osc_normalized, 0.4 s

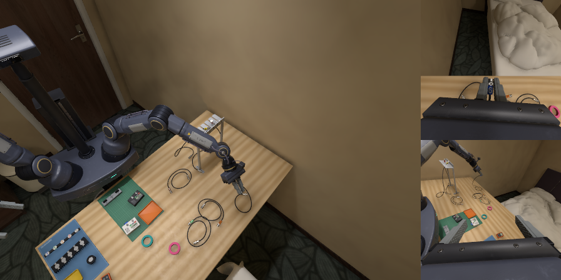R 341 -281 450, 51 74 -43, 86 -42 29, 110. L 691 528 237, 71 -2 -71, 7 -99 10, 12. Base. Camera 976 138 1271, -48 35 -80, 60 80 -1

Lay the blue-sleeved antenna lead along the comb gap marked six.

[0.000, 0.000, 0.000, 0.000, 0.000, 0.000, -1.00, -0.059, 0.028, 0.609, -0.074, -0.202, -0.040, 1.00, 0.000, 0.000, 0.000]
